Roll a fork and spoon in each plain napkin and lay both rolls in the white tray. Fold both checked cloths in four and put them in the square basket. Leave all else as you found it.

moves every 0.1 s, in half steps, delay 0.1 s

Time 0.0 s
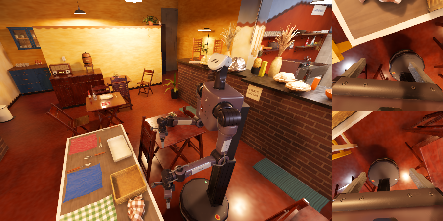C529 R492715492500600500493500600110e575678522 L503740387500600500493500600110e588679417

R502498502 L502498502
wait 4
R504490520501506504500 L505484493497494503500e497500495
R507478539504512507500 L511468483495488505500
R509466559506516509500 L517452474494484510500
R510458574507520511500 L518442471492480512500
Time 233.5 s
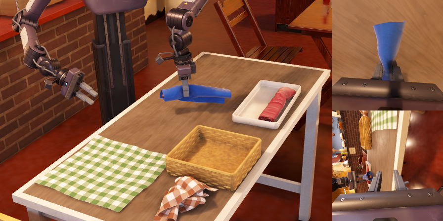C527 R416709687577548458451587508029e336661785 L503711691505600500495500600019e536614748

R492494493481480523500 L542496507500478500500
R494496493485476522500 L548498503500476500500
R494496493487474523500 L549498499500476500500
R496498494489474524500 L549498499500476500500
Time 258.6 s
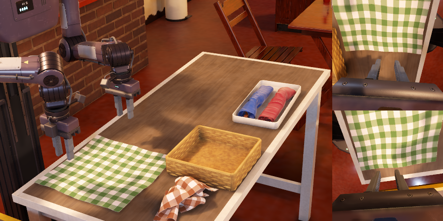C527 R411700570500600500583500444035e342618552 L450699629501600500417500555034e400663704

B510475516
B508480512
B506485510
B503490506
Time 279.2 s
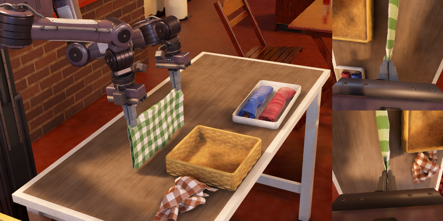C527 R459687591509599495586489451002e395595556 L494688652509599495414510549003e410661687

hold
hold
hold
hold
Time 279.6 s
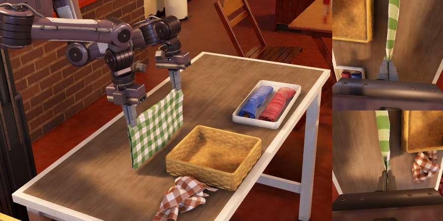C527 R459687591509599495586489451002e395595556 L494688652509599495414510549003e410661687

hold
hold
hold
hold
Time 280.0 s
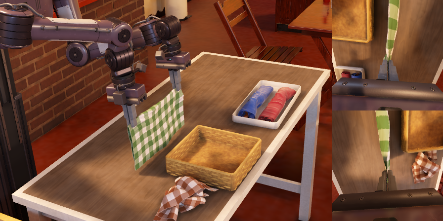C527 R459687591509599495586489451002e395595556 L494688652509599495414510549003e410661687

hold
hold
hold
hold
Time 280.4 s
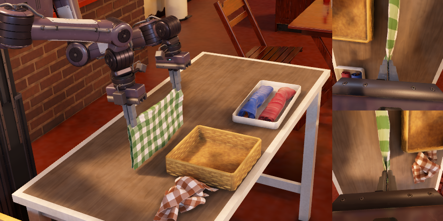C527 R459687591509599495586489451002e395595556 L494688652509599495414510549003e410661687

hold
hold
hold
R492504504 L492502504499500497500
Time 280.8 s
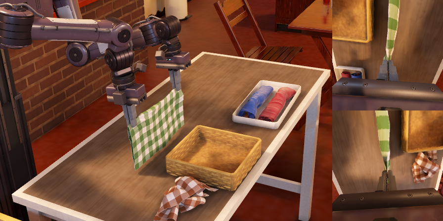C527 R459687591509599495586489451002e395595556 L494688652509599495414510549003e410661687

R487510506 L486508508
R479514510499500497500 L479514510
R474516512 L474516512499500497500
R471518515498500495500 L471516515498500495500
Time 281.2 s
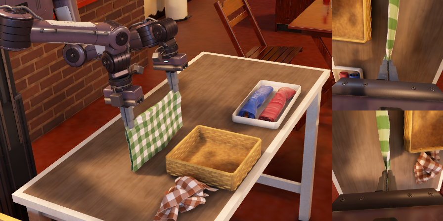C527 R457690592510599494586488451002e394596555 L491690654510599494414511549003e407662688

R469516516498500495500e492508493 L471516515498498495500
R469516516498500495500e495506496 L469516516498500495500
R469516516498500495500 L469516516498500495500
R469516516498500495500 L470518519497500497500
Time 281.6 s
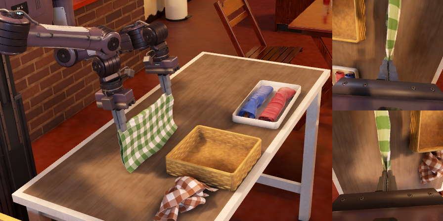C527 R450694596514599492586484451002e392598554 L485694657514599492414516549003e398663692

R469516516498500495500 L468516518497500497500
R469518516498500495500 L469516516498500495500
R469518516496500494500 L469518516498500493500
R469522516494500493500 L470522517496500492500
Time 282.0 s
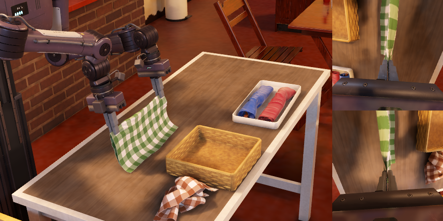C527 R444698600517598490585480451002e390601552 L478698661517598490415520548003e388663697

R469526516495500492500 L470526517493500491500
R470528517493500489500 L470530517493500489500
R471530515494500487500 L471532515494500487500
R471532515494498487500 L471532515494500487500
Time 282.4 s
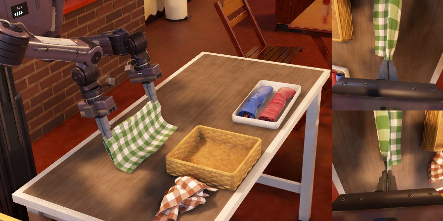C527 R437704603524596486583472452002e390605553 L472704664524596486416528547003e378662705

R471532515493500489500e503520510 L470532517493500489500
R470530517493500489500e507520515 L470532517493500489500e468476563
R471530515494500487500 L471530515492500486500
R471532515494500487500 L471530515492500486500
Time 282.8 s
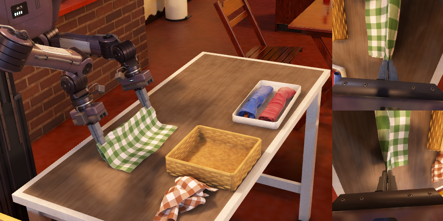C527 R431711607533593481581462454002e390610555 L466712668533593481419537545003e371657720

R469530514491500488500 L471530515494500487500
R472526513492500486500 L474528514494500487500
R476524514492500486500 L476524513492500486500
R476520513492500486500 L476518513492500486500
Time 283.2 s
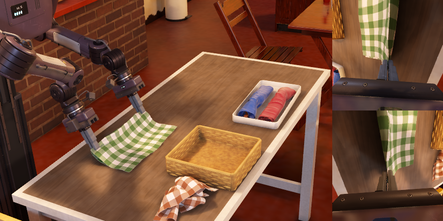C527 R426718610541588476576452457002e390617559 L460718671541588476423548543003e366650734

R477516511492500486500 L476516513492500486500
R479514510493500485500 L479514511493500485500
R479514510493500485500 L479514510493500485500
R479514510492500486500 L479514510492500486500e474482501
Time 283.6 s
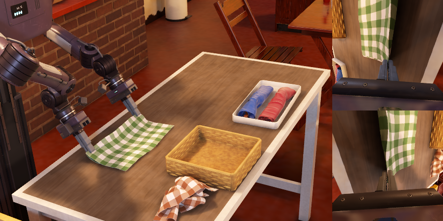C527 R421722613551581471571442460002e390623563 L456722674550581471429558540003e361644739

R481514510492500486500 L479512510492500486500e477484500
R482510508493500489500 L484510509494500487500
R487506506496500492500 L487506506496500492500
hold
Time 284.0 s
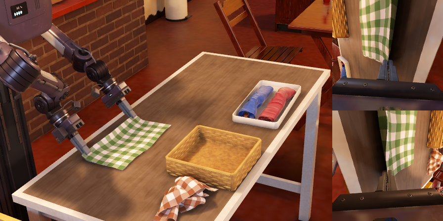C527 R418725615557575467565434463002e389629568 L452725676558575467435566537003e356641740

hold
R498500499 L498500499
hold
hold
hold
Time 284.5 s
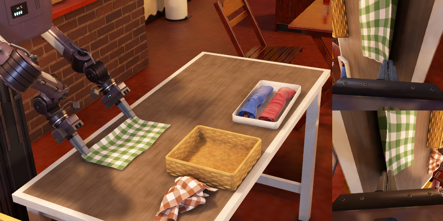C527 R417725615558575467565433463002e389629569 L452725676558575467435567537003e355640740

R496500499
R497500497
R497500497
hold
R498498499498500499500
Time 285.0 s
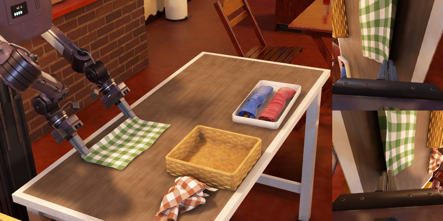C527 R417725614558575467565433463002e390629569 L452725676558575467435566537003e355640740

R498498499
R496498499500500500512 L497498501499500497512
R496498500 L497496501
L497496501500500500500
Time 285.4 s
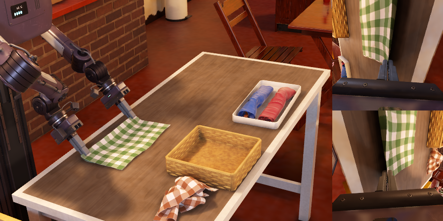C527 R417725614558574467565433464002e389629569 L452725676558574467435567537003e355640740

R497498501
hold
hold
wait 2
R493496502 L493498502
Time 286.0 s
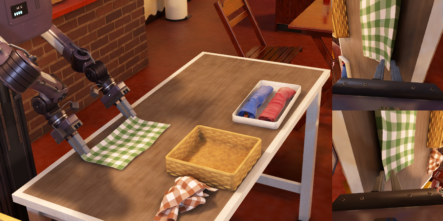C527 R417725615558574467565433463014e389630568 L452725676558574467435567537015e355640740

R490496505 L490496505
R485494507 L485494507
R482492508 L482490508
R479488510 L482486508502500501500
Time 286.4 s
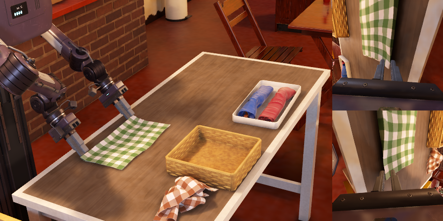C527 R415724616558575467565433463014e388631568 L449724677558574467435567536015e354638741

R482482508501500503504 L482482508503500503504
R482476508505500508500 L482476508504500508500
R485470507507500511506 L484470509507500511506
R487472506505500510500 L487472506507500511500
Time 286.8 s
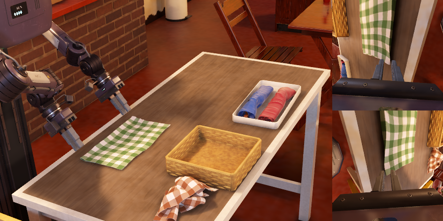C527 R411720618555578469568437462014e382634564 L446719679555577469433563538021e352634743

R490480503504500508500 L490480503504500508500
R495490502 L493490502
hold
hold
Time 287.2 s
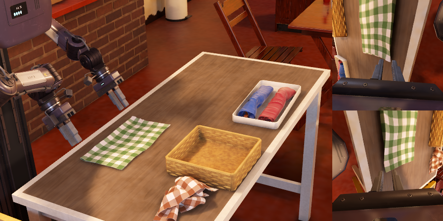C527 R410716619551581471571441460020e374638560 L444716680551581471430559540021e351632745

hold
hold
hold
R499496504504506501500 L506496489503506503500
R500494506509512503505 L513496477505514508505
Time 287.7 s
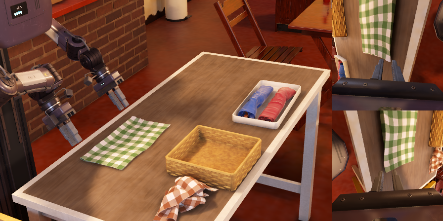C527 R410716619551581471570441460020e374638561 L444716680551581471430559540021e351632745

R501494509513518505500 L521494465507522511500
R502492511515522506508 L526492458508526514508e562550495
R501492513517524506500 L528490457509528516500e569560481
R500492513517526506512 L527490457511530517504e573564465
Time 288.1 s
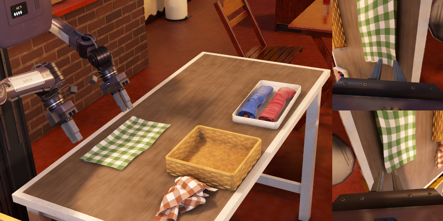C527 R410715621544585472567448446020e364644561 L449715673540586468432551553029e361640745

R501490513517526506500 L528492457511530517500
R502490511517524506503 L528492457509530516503
R502490511516524504500 L527490457509530516500
R501490513516524504504e454532551 L525490456509530516504
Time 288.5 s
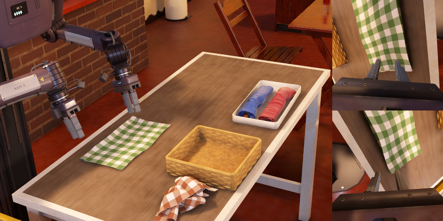C527 R411713623534591476557460428035e349653568 L456713663522592468441538571036e378655733

R502492511513520505500 L521490461506526513500e615524453
R501494509511516504500 L516490468505520510500e643486533
R500492511509514503500 L513494477507518511500e653460560
R500492511509516503503 L512496474506522513503e656444540
